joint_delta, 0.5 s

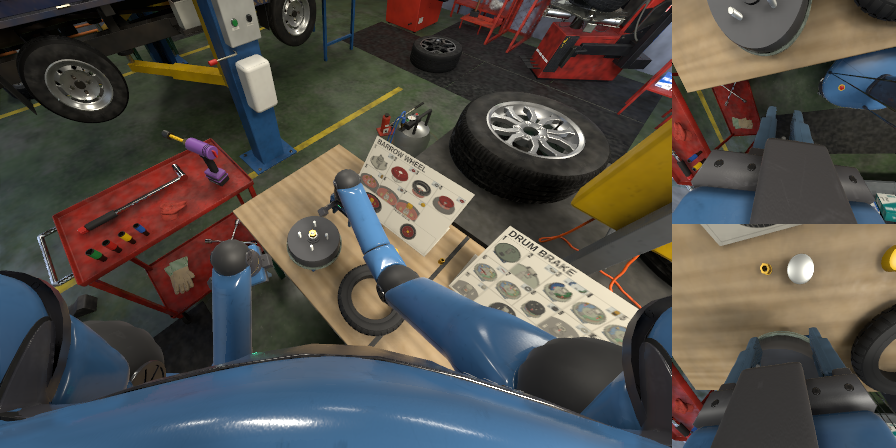R joints -22 30 69 -2 -92 65, 604 -9 143, 14 2 -99, -67 -74 -11, 69. L joints 2 -16 141 1 -110 -70, 355 220 219, 26 -1 -97, -90 -36 -23, 23. Torso joints 840. Base. Camera 99 2 892, 53 2 -85, 3 -100 0

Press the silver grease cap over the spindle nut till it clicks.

R539499461499563261500 L500500500500500500500 B500500500
